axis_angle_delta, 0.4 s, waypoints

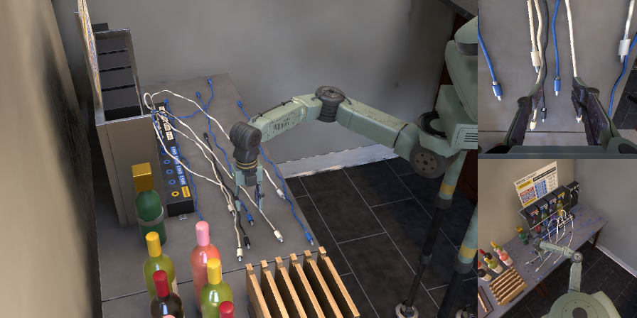R 767 86 845, -2 4 -100, -93 -38 0, 52. Base. Camera 651 1219 1924, 10 -78 -62, -99 -10 -3

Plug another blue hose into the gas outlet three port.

position: 0.0 -0.1 -4.5; rotation: -0.03 0.04 -1.00 1.0; gripper: 2.1
